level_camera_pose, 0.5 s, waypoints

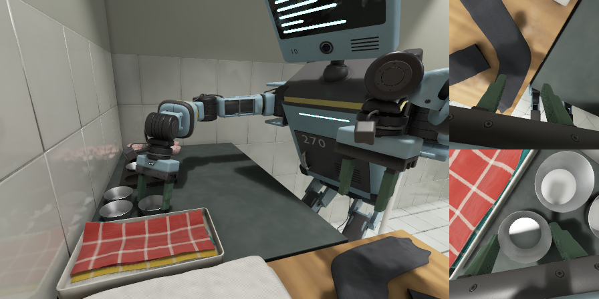R -190 320 518, -12 97 -23, -90 -1 43, 77. L 259 195 349, 0 100 0, -51 0 86, 55. Base. Camera 357, 1 30 95, 100 -3 0
R452580379488597477410499543077 L565549337500600500449500586055 B500500500

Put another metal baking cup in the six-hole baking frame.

R450570390488597477410499543074
